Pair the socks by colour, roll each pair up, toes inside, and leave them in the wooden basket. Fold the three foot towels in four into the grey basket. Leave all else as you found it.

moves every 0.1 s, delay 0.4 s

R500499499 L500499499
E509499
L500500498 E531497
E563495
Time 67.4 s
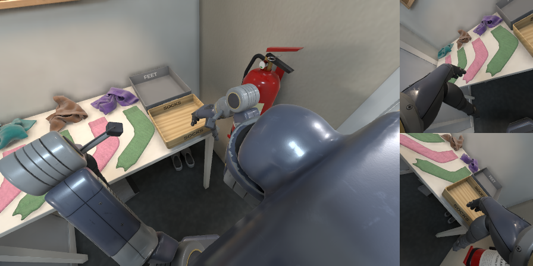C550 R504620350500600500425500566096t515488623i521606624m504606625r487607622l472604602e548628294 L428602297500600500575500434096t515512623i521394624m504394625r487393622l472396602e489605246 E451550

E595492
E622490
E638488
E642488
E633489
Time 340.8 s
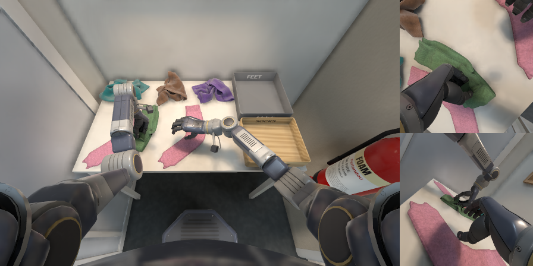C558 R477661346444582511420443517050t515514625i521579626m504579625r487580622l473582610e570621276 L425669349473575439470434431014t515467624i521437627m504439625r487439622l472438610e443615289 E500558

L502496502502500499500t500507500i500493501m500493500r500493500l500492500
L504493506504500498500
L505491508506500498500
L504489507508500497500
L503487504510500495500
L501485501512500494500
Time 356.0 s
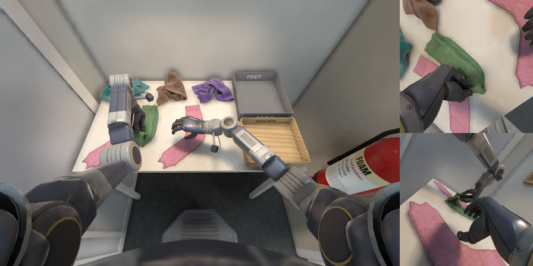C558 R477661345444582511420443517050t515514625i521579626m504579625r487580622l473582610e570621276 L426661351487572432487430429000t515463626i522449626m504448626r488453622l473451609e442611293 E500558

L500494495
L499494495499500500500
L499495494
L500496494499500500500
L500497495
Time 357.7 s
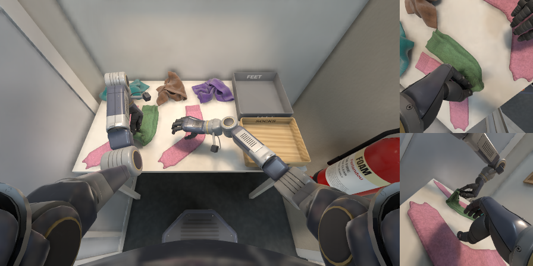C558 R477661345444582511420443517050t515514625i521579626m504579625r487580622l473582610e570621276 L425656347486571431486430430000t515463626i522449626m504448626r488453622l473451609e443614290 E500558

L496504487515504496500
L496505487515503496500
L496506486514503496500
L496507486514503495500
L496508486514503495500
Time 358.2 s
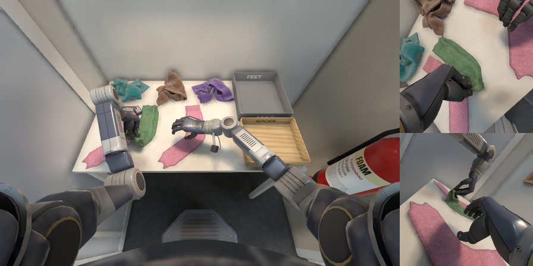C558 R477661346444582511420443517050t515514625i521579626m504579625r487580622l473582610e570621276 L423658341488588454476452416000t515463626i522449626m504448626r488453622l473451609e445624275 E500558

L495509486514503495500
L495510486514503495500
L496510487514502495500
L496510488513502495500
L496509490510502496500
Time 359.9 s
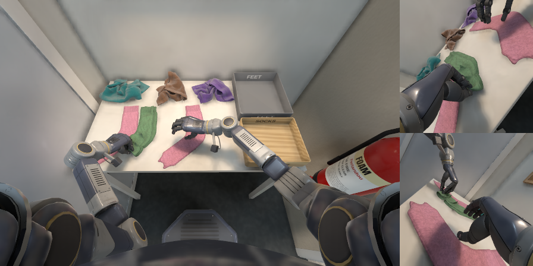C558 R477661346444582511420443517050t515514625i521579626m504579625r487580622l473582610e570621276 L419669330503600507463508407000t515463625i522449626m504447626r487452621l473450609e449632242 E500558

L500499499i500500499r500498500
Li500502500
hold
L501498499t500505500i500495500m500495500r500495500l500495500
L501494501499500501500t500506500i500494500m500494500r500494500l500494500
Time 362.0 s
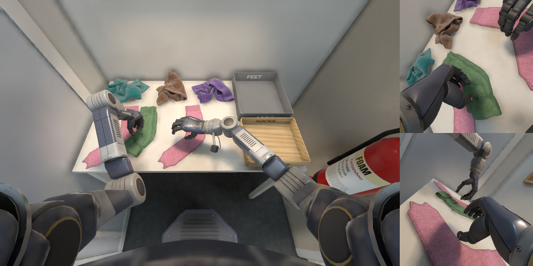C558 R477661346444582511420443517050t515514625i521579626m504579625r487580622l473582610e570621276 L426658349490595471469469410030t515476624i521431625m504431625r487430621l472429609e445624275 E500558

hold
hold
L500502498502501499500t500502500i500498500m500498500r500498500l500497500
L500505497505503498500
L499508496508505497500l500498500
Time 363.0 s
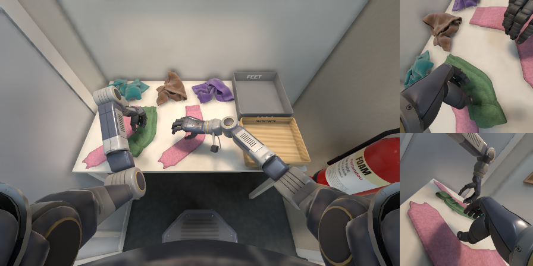C558 R477661346444582511420443517050t515514625i521579626m504579625r487580622l473582610e570621276 L427660354489595471467469411033t515477624i521429626m504429625r487428621l472426609e445623276 E500558

L499512496
L500509497502500499500
hold
hold
hold
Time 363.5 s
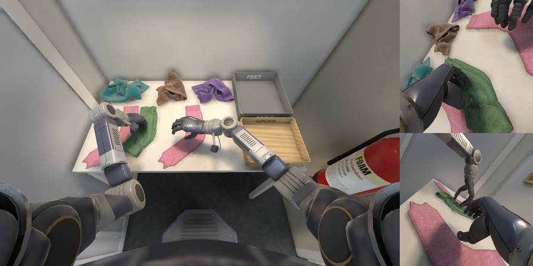C558 R477661346444582511420443517050t515514625i521579626m504579625r487580622l473582610e570621276 L426668352494599487457485411033t515477624i521429626m504429625r487428621l472426609e445627268 E500558

hold
Lt500496500i500505500m500504500r500504500l500504500
L500500499t500495500r500505500l500505500
Li500506500m500504500r500505500
Lt500496500i500506500m500504500r500505500l500505500
Lt500497500i500506500m500504500r500505500l500505500
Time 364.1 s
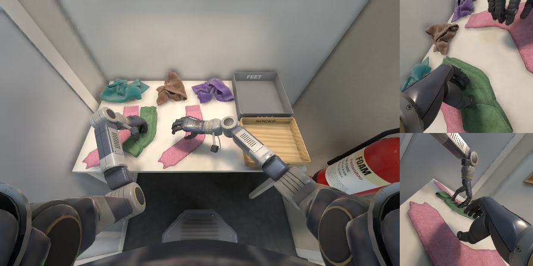C558 R477661346444582511420443517050t515514625i521579626m504579625r487580622l473582610e570621276 L426671352495599488457487411033t515477624i521429626m504429625r487428621l472426609e445628266 E500558

Lt500497500i500506500m500504500r500505500l500506500
Lt500496500i500506500m500504500r500505500l500506500
Li500506499m500504500r500505500l500506500
Lt500496500i500506499m500504500r500505500l500506500
Lt500496500i500505500m500505500r500505500l501506500
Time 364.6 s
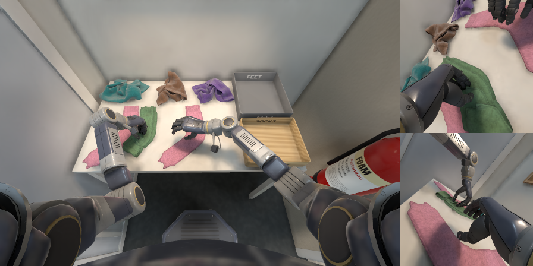C558 R477661346444582511420443517050t515514625i521579626m504579625r487580622l473582610e570621276 L426671352495599488457487411018t515471624i521439626m504436625r487437621l472435609e445628266 E500558

Lt500496500i500504500m500505500r500505500l501506500
Lt500496500i500505500m500505500r500505500l500506500
Lt500496500i500505499m500505500r500505500l500506500
Lt500495500i500505499m500505500r500505500
Lt500494500m500505500r500504500
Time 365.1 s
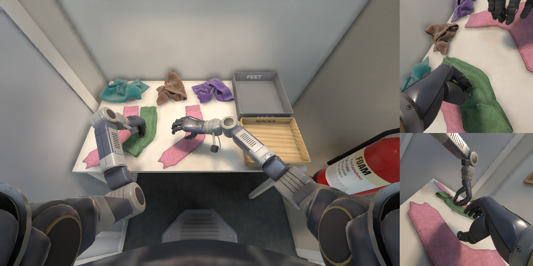C558 R477661346444582511420443517050t515514625i521579626m504579625r487580622l473582610e570621276 L426671352495599488457487411005t515465624i521447626m504443625r487445622l472444610e445628266 E500558

Lt500498499i500502499m500505500
Lt501493498i499505498m500501499
Lt501489496i499507497m501502498
Lt501484495i499509496m501502498
hold
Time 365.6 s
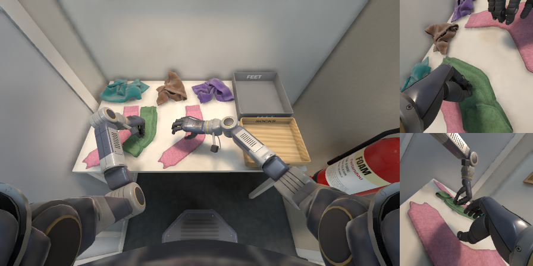C558 R477661346444582511420443517050t515514625i521579626m504579625r487580622l473582610e570621276 L426671352495599488457487411000t515463626i522449626m504450626r487452622l472451610e445628266 E500558

hold
L500499498
hold
L500499498
L499499497
L499500497
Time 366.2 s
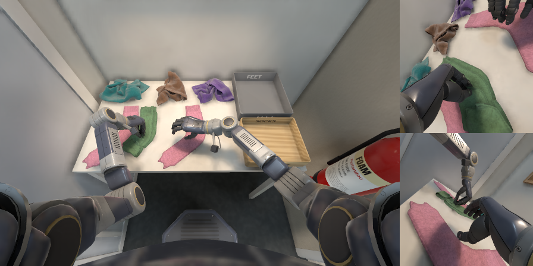C558 R477661346444582511420443517050t515514625i521579626m504579625r487580622l473582610e570621276 L426671352495599488457487411000t515462625i523449626m504450625r487453622l472451610e445628266 E500558

hold
L500500498
L500500497
L499499497
hold
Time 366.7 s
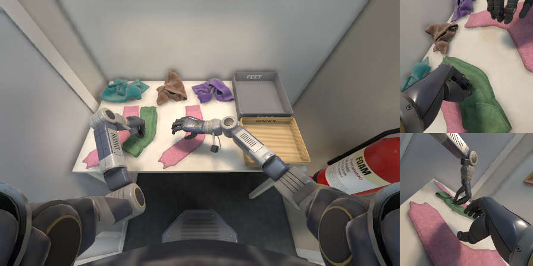C558 R477661346444582511420443517050t515514625i521579626m504579625r487580622l473582610e570621276 L426671351495599488457487411000t515461625i523449626m504450625r487453622l472451610e445628266 E500558

L500500498
hold
hold
L500499499
hold
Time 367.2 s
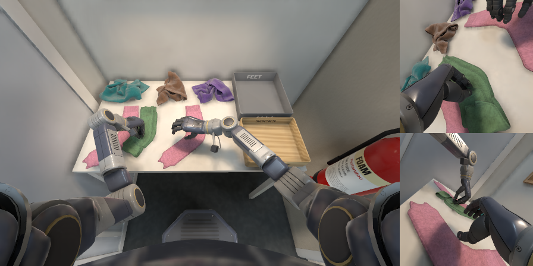C558 R477661346444582511420443517050t515514625i521579626m504579625r487580622l473582610e570621276 L425671350495599488457487411000t515461625i523449626m504450625r487453622l472451610e445628265 E500558

hold
L500496498501500500500
L500492497
L499489496501500500500
L498486495502500499500
L497485493502500499500
L497485492503500499500
L496486490504500498500
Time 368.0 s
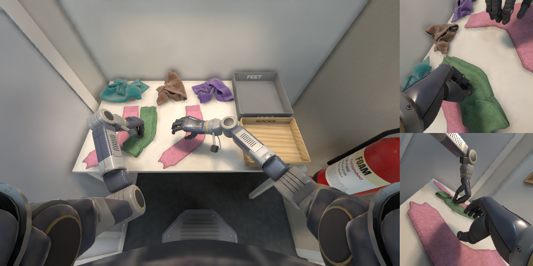C558 R477661346444582511420443517050t515514625i521579626m504579625r487580622l473582610e570621276 L425670350495599489457488411000t515461625i523449626m504450625r487453622l472451610e445628264 E500558

L495487489506500497500
L495488488506500497500
L495490487505500497500
L496492490504500497500
L497495492503500498500
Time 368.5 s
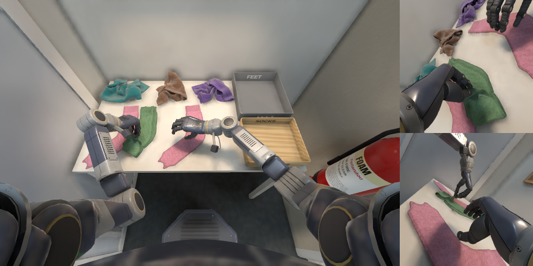C558 R477661346444582511420443517050t515514625i521579626m504579625r487580622l473582610e570621276 L424663347496600494456493410000t515461625i523449626m504450625r487453622l472451610e445629262 E500558

L498497495502500499500
hold
hold
hold
L500499497501500500500
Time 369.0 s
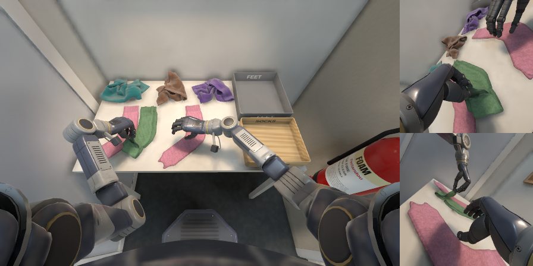C558 R477661346444582511420443517050t515514625i521579626m504579625r487580622l473582610e570621276 L421657341502600504456504410000t515461625i523449626m504450625r487453622l472451610e446630257 E500558

L498499494502500499500
L496500491503500499500
L495499489504500499500
L495499488504500498500
L495500488505500497500
L495502487505500497500
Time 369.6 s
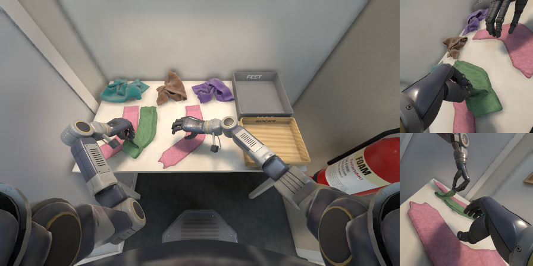C558 R477661346444582511420443517050t515514625i521579626m504579625r487580622l473582610e570621276 L421657340502600505456506410000t515461625i523449626m504450625r487453622l472451610e446631255 E500558

L494503488505500498500
L495504489505500498500
L496504490504500498500
L497505491503500498500
L498504493503500498500
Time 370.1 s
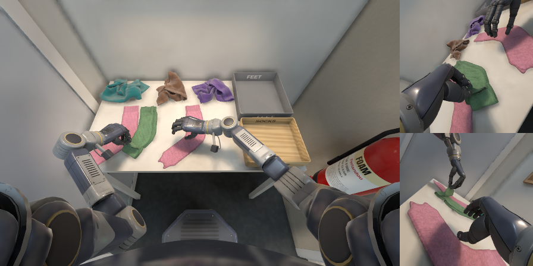C558 R477661346444582511420443517050t515514625i521579626m504579625r487580622l473582610e570621276 L418658334507599514457516411000t515461625i523449626m504450625r487453622l472451610e447631249 E500558

L499502496
hold
hold
hold
L502498502497500502500
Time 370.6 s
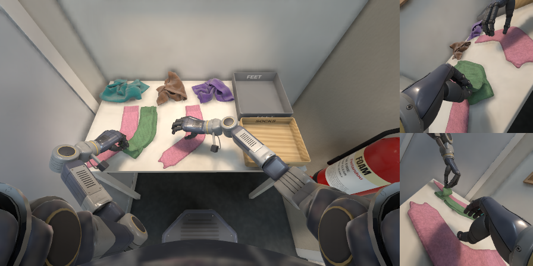C558 R477661346444582511420443517050t515514625i521579626m504579625r487580622l473582610e570621276 L416660330510597521458524413000t515461625i523449626m504450625r487453622l472451610e449632245 E500558

L503497505495500503500
L505496507492500504500
L506496509490500505500
L506496511489500506500
L507498512488500506500
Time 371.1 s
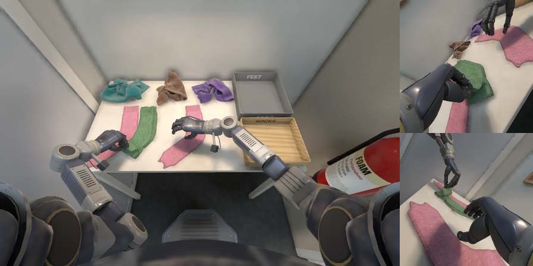C558 R477661346444582511420443517050t515514625i521579626m504579625r487580622l473582610e570621277 L416660331509598519457521412000t515461625i523449626m504450625r487453622l472451610e448632245 E500558

L507498512487500506500
L507499511487500506500
L506499511488500506500
L507500512488500507500
L507501512487500507500
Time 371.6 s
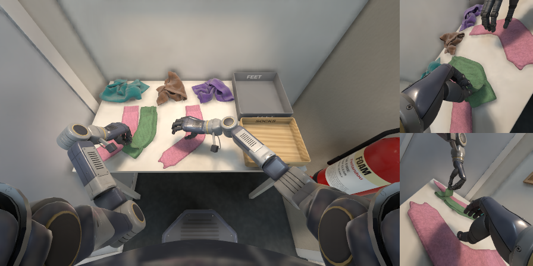C558 R477661346444582511420443517050t515514625i521579626m504579625r487580622l473582610e570621276 L418659335500600501456501410000t515461625i523449626m504450625r487453622l472451610e446631254 E500558

L507503512487500506500
L506505512488500506500
L507506511488500506500
L506507509488500506500
L505508508488500507500
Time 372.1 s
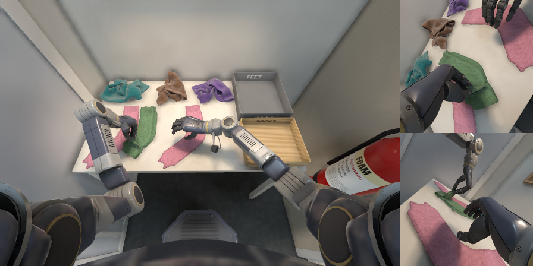C558 R477661346444582511420443517050t515514625i521579626m504579625r487580622l473582610e570621276 L421659342487596474458471414000t515461625i523449626m504450625r487453622l472451610e444627267 E500558

L505509507488500507500
L504509507488500506500
L503509505488500505500
L503510504490500505500
L502509502492500505500
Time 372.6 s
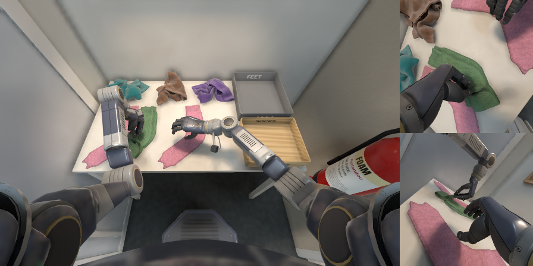C558 R477661346444582511420443517050t515514625i521579626m504579625r487580622l473582610e570621276 L424663347476584452464446424000t515461625i523449626m504450625r487453622l472451610e443621279 E500558

L501506501494501503500
hold
L501500499500500501500
hold
hold
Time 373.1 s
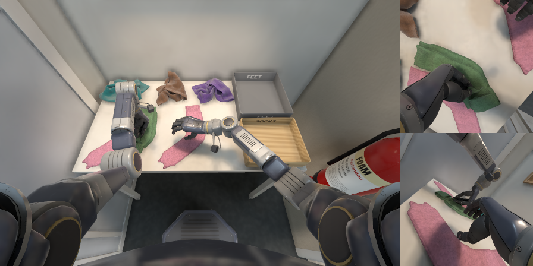C558 R477661345444582511420443517050t515514625i521579626m504579625r487580622l473582610e570621276 L425668349470571437469430436000t515461625i523449626m504450625r487453622l472451610e442614290 E500558

L499499497
L499500496
L498500495
L498500494
L497500493499500500500
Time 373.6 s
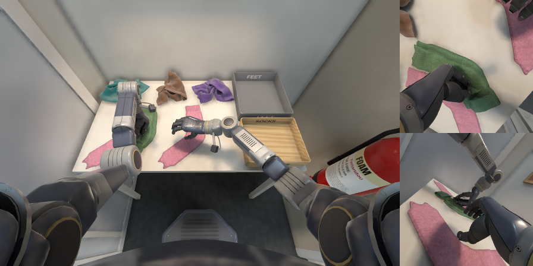C558 R477661345444582511420443517050t515514625i521579626m504579625r487580622l473582610e570621276 L425668349468569435470428438000t515461625i523449626m504450625r487453622l472451610e442613291 E500558

L497500492
L497500492
L497500492
L497500493
L498501493
